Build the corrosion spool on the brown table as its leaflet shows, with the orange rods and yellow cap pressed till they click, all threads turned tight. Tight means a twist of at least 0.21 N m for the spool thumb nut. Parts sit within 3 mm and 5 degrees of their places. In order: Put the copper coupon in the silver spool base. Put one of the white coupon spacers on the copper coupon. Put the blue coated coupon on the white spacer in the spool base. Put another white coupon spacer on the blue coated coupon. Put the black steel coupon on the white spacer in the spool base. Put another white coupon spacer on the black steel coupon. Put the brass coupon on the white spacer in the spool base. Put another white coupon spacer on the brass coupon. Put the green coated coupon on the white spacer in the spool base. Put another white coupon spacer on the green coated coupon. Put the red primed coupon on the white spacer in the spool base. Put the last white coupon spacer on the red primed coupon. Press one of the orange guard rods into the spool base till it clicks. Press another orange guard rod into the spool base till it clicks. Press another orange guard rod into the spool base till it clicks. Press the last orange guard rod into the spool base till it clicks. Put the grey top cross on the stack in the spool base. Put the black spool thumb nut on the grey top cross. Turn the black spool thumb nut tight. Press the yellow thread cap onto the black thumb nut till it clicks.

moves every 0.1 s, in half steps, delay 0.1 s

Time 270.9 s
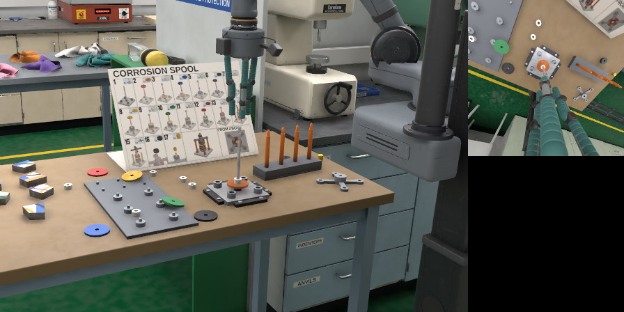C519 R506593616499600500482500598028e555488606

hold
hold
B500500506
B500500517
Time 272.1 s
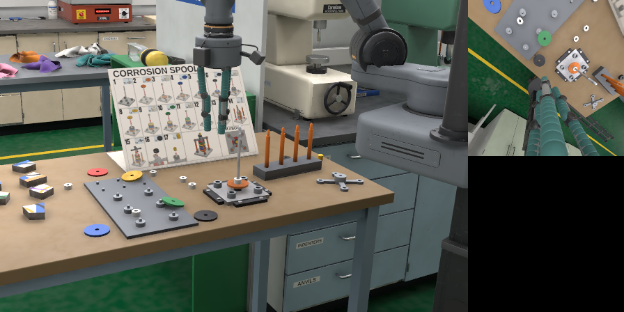C519 R492593578500600500453500588028e542488585

B500500576
B500500573
B500500567
B500500560
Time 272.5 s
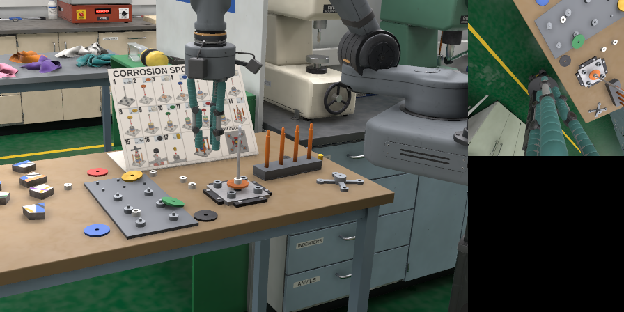C519 R489593549500600501435500576028e537488567

B500500551
B500500540
B500500529
B500500516
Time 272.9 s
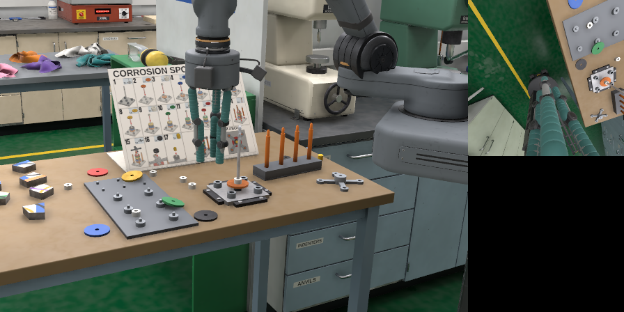C519 R491593530500600501424500566028e535488554

hold
hold
hold
hold
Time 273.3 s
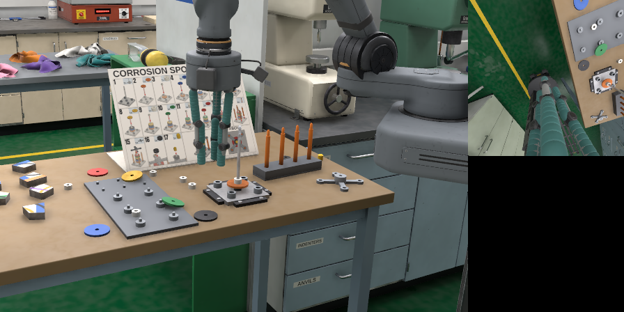C519 R491593528500600500423500564028e536488551

hold
R500504500
R500516500e500516500
R500532500e500534500
R500546500e500544500
